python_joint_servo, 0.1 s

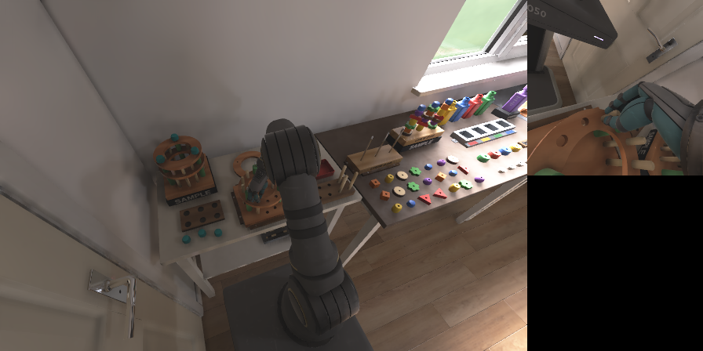R joints -5 36 -20 99 39 81 -152, 414 7 124, 0 2 -100, -49 87 2, 4, tips 13 31 104, 20 45 106, 5 48 105. Torso joints 576. Base. Camera 12 132 744, 61 -22 -76, -34 -94 0
arm.servo_j([-0.083, 0.620, -0.348, 1.723, 0.677, 1.407, -2.660])
arm.gripper.move(0.004)
arm.move_thumb(0.013, 0.031, 0.104)
arm.move_index(0.020, 0.045, 0.106)
arm.move_middle(0.005, 0.048, 0.105)
torso.move(0.576)
base.move(0.000, 0.000, 0.000)

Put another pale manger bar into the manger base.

arm.servo_j([-0.083, 0.620, -0.348, 1.724, 0.676, 1.406, -2.662])
arm.gripper.move(0.000)
arm.move_thumb(0.013, 0.039, 0.102)
arm.move_index(0.019, 0.041, 0.104)
arm.move_middle(0.005, 0.043, 0.102)
